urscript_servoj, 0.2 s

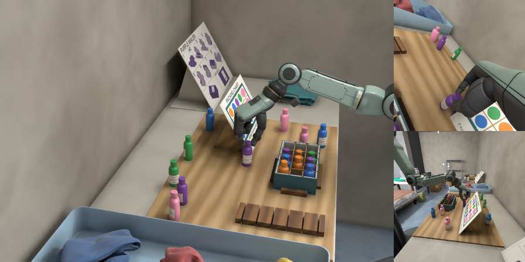R joints 43 19 85 22 -70 -34, 586 -352 102, 6 -1 -100, 98 -19 6, 6, tips 20 37 148, 22 71 150, 8 52 87, -13 49 77. Torso joints 718. Base. Camera 1314 937 908, -35 -82 -46, -92 39 0
servoj([0.7542, 0.3236, 1.4868, 0.3803, -1.2131, -0.5855])
rq_move(243)
set_thumb([0.020, 0.037, 0.148])
set_index([0.022, 0.071, 0.150])
set_middle([0.008, 0.052, 0.087])
set_ring([-0.013, 0.049, 0.077])
set_torso([0.718])
set_base([0.000, 0.000, 0.0000])

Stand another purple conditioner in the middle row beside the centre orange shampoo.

servoj([0.7543, 0.3287, 1.5203, 0.3755, -1.2485, -0.5707])
rq_move(255)
set_thumb([0.020, 0.050, 0.145])
set_index([0.023, 0.059, 0.146])
set_middle([0.008, 0.052, 0.083])
set_ring([-0.013, 0.049, 0.074])
set_base([0.000, 0.000, 0.0002])
